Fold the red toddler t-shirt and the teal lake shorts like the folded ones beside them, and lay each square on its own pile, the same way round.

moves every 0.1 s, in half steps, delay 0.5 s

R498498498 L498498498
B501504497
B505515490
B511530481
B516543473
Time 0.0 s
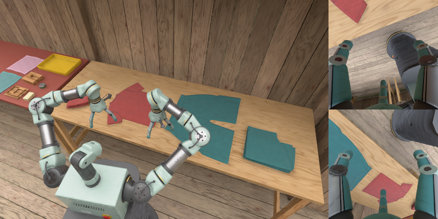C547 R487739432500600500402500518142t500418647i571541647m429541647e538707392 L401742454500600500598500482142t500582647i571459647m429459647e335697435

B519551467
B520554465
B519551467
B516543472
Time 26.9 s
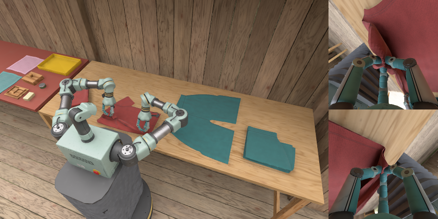C547 R457796471485590460468457415002t500490643i507504643m493505643e519740448 L394787500488594467533535587003t500511643i508496643m492496643e331734517

R500508498489500506500 L508520515487500506500
R500508498489500505500 L506518513487500506500
R500508498489500505500 L506518513489500505500
R498508498492500503500 L505520511489500505500
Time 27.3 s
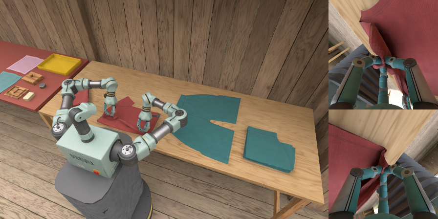C547 R458798471483587454469451418002t500490643i507504643m493505643e518741449 L395790503485591461532542585003t500511643i508496643m492496643e334735518

R498508498493500503500 L505520511489500505500
R499508496494500501500 L503520510489500505500
R499506496493500503500 L503520508489500505500
R499506496493500503500 L503520508489500505500
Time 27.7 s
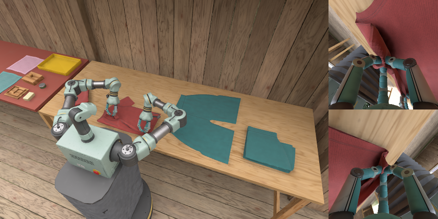C547 R458800471480583448471444422002t500490643i507505643m493505643e517743450 L397794506482587453531550581003t500510643i508496643m492496643e338737518

R499506494 L503518507489500505500
R499506494496500501500 L503516505492500503500
R499504494496500501500 L502512502493500503500
hold
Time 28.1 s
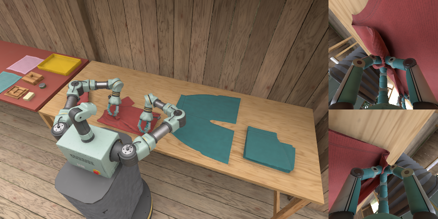C547 R458802471479580444472440425002t500490643i507505643m493505643e516745451 L398798509480582447529557577003t500510643i508496643m492496643e343740519

R498498498
L498498498
hold
R498498498
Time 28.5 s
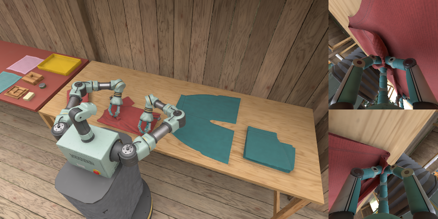C547 R458803470478578441473437427002t500490643i507505643m493505643e516746452 L398802510478578441528563573003t500510643i508495643m492496643e347742519

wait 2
R501498504 L500498502
R503498510 L501498504
R504498515 L501498506
R504498513i475485479 L501498506i474515479
R505496509t500514492i482489487m519489486 L501496504t500486492i481511486m519511486
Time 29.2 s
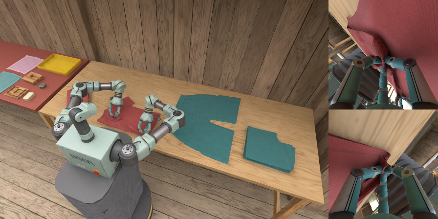C547 R457804470477577440473436428002t500490643i507505643m493505643e516746452 L398803510477577440527564572003t500510643i508495643m492496643e348742519

R503494507t500501499i497498498m503498498 L501494504t500499500i496502498m503501498
R503492505t500490503i509505503m491505503 L501494504t500510503i509495503m491494503
R501492504t500489503i511506504m489506504 L501494504t500510503i510494503m490493503
R501494504t500486503i515508504m485508504 L501494504t500514502i514492503m487492503
